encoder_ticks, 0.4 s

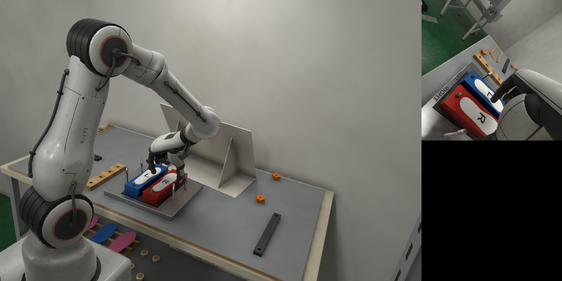R joints 17 12 117 28 74 -162, 535 16 102, 25 6 -97, -2 100 6, 58, tips 20 11 178, 21 118 180, 9 63 92, -14 60 80, -31 60 72. Torso joints 501. Base. Camera -344 -496 683, 85 34 -39, 42 -90 11
2241,2182,3381,2371,2894,209,58,20,11,178,21,118,180,9,63,92,-14,60,80,-31,60,72,501,0,0,2048

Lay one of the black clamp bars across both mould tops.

2241,2182,3381,2371,2894,209,100,21,-15,175,21,148,176,9,62,105,-14,57,89,-31,57,80,501,0,0,2048
